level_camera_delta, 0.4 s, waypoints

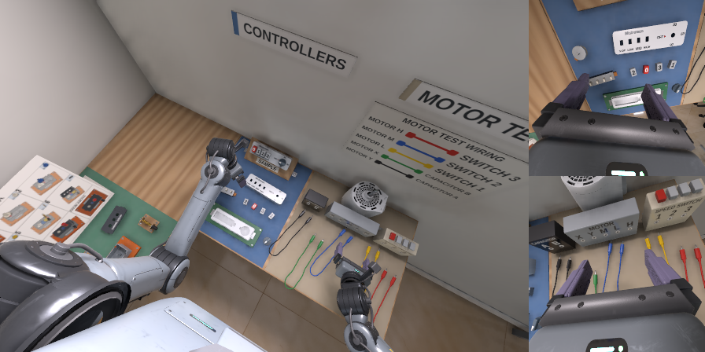R 320 817 6, 37 72 59, 85 1 -53, 94. L -117 779 303, 6 100 0, 64 -4 -77, 94. Base. Camera 959, 0 93 36, 100 0 0

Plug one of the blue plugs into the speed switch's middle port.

R518546529484521512439 L500500500 B500500500
